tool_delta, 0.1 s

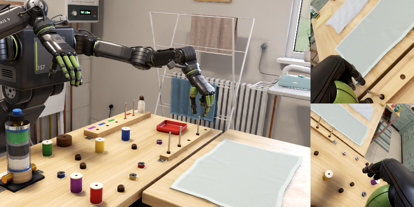R -267 235 1090, 0 100 0, 85 0 -53, 96, tips 15 -12 123, 21 106 124, 4 106 125, -13 107 122, -28 104 102. L 189 373 1281, -1 100 0, -72 -1 69, 15, tips 15 -26 124, 15 -68 125, 7 -43 74, -9 -41 66, -22 -39 60. Base. Camera 476, 2 26 96, 100 -6 0

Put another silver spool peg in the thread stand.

R500500500 L499498520501500495499t500500500i500500501m499500500r500500500l500500499 B500500500
